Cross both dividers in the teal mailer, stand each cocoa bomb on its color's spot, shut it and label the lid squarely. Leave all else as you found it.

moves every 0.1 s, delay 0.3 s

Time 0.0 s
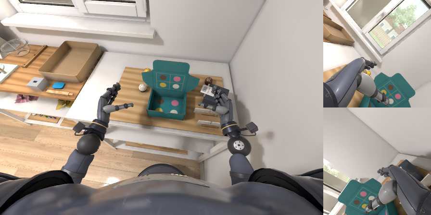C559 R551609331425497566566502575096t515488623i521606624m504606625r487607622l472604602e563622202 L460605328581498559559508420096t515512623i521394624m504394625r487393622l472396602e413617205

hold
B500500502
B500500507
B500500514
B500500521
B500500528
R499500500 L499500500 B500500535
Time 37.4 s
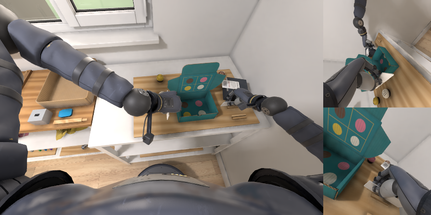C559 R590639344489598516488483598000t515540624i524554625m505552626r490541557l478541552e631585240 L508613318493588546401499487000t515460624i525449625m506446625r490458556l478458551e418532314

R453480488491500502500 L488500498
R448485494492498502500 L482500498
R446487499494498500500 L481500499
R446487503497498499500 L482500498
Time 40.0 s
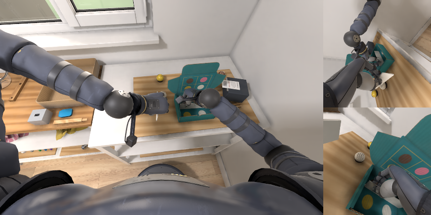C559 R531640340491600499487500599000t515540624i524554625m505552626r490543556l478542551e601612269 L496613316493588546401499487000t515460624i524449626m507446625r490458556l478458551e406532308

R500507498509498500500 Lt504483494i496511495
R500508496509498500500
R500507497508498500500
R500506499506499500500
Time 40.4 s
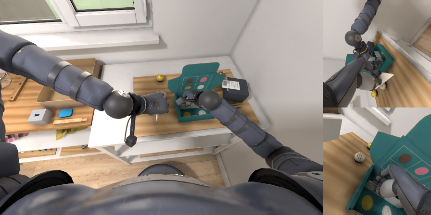C559 R532641340491600503486495599000t515540624i524554625m505552626r490543556l478542551e602612267 L496613316493589546401499487000t515460624i524449626m507446625r490458556l478458551e406532308

R500506500
R500505500
R499504499
hold
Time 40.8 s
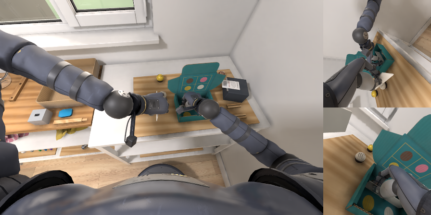C559 R531643340491599513484485598000t515540624i524554625m505552626r490543556l478542551e604613262 L496613316493588546401499487000t515460624i522448625m507446625r490458556l478458551e406532308

R500501499
hold
hold
Rt500509497i499496498m500495497
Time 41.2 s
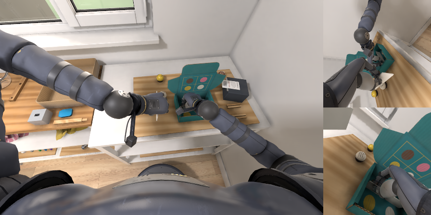C559 R531645340491599513484485598000t514540624i524554625m505552626r490543556l478542551e604613261 L496613316493588546401499487000t515460624i522448625m507446625r490458556l478458551e406532308

R500501500t501500500i500499500m500499500
Rt500499500i500502500m500501500
Rt500498500i500503500m500503500
Rt500497500i500504500m500504500
Rt500492499i500508500m500510499r500499502l500499501
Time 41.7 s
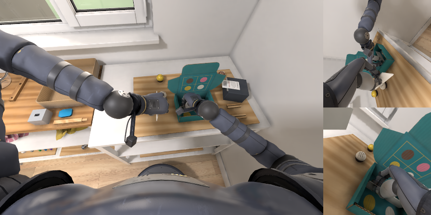C559 R531645340491599513484485598000t515539625i524554625m505553626r490543556l478542551e604613261 L496613316493588546401499487000t515460624i522448625m507446625r490458556l478458551e406532308

Rr500500504l501497503
Rt500495500r500499504l501498505
Rm501502500r500497504
Rr500498504l500500502
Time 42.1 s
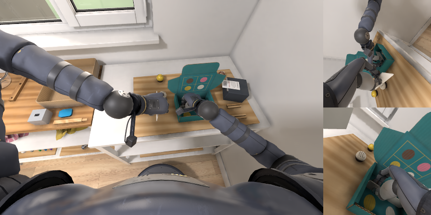C559 R531645340491599513484486598012t515533624i524561625m505560626r490542557l478541551e604613261 L496613316493589546401499487000t515460624i522448625m507446625r490458556l478458551e406532308

Rr500499505l500501503
hold
Rl500500502
hold
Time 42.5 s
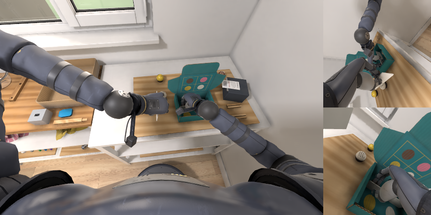C559 R531645340491599513484486598019t515530624i524563625m506564625r490540563l478539556e604613261 L496613316493588546401499487000t515460624i522448625m507446625r490458556l478458551e406532308

R500495500l501500501e502496504
R500485500l501500501 Lt503484494i499510496m499507497
R500477500
R500474501l500499501
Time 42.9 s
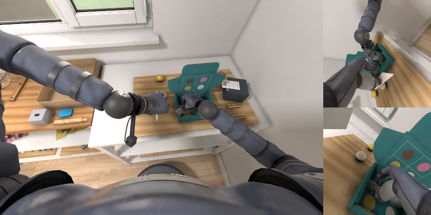C559 R531645340491599513484486598019t515530624i524563625m506564625r490540566l478540558e604613261 L496613316493588546401499487000t515460624i522448625m507446625r490458556l478458551e406532308

R502472501500499498500
R506467501501497495500
R518468501501496494500 L508500502500500499500
R534476502501496493500 L522502504500499497500e519505511
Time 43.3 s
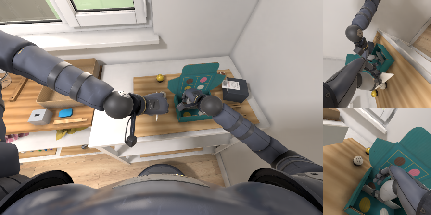C559 R532635340492599513484485598019t515530624i524563625m506564625r490540566l479539560e605611264 L496613316493589546401499487000t515460624i524449626m506446625r490458556l478458551e406533308

R547484504500496494500 L536504506499499496500
R552490504500497496500 L547505507499500495500
R552495502500498497500 L552504507499500495500
R551499500500498498500 L552503507499499495500e544513514
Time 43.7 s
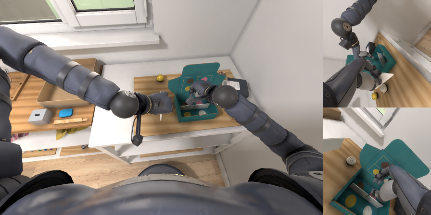C559 R543623341500599515477486596019t515530624i524563625m506564625r490540566l478539560e611605268 L502614317495589546401502486000t515460624i524449626m506446625r490458556l478458551e410534311

R551501500500497498500 L550502509500498496500e547511510
R551504499501497497500e529450474 L549502515501497497500e545509506
R551506499502497497500e525447475 L546504522501497498500
R551507500504496496500 L541507529501498498500
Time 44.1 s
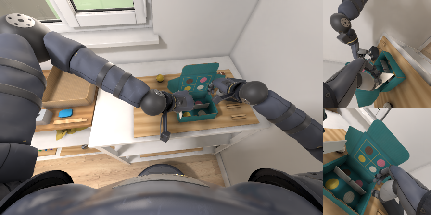C559 R565622342504599515473487595019t515530624i524563625m506564625r490540566l478539560e627589258 L524616321501590544401508485000t515460624i524449626m506446625r490458556l478458551e427540317

R544508500504495496500 L531517526
R534506500504495497500 L517528517501499499500
R522504500503497498500 L506534508
R509502500 L500530503
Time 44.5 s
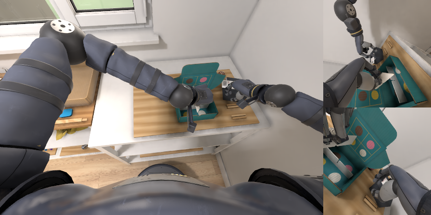C559 R587624342508598519467485593019t515530624i524563625m506564625r490540566l478539560e637567248 L543618331501589545402511481000t515460624i524449626m506446625r490458556l478458551e444543320

R501501500500500499500 L499521501e500515499
R499500500
hold
L499500499
